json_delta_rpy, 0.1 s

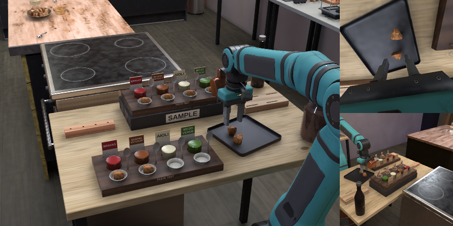R 407 -48 870, 0 0 -100, -3 100 0, 43. Camera -599 651 1587, 79 -36 -50, -42 -91 0

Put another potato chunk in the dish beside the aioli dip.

{"arm": {"position": {"x": 0.1, "y": 0.0, "z": -3.0}}}
